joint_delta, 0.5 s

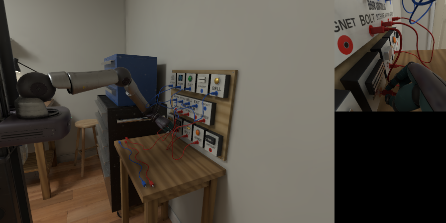R joints -15 83 25 52 83 -77 3, 745 120 89, 71 -17 -68, -11 -98 13, 0, tips 11 38 123, 17 58 127, 7 45 63, -10 43 56, -22 42 51. Torso joints 729. Base. Camera 200 -785 456, 46 86 -23, 89 -46 4

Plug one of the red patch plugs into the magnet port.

R495521501455500509475500t507523491i504471487m500500500r500500500l500500500
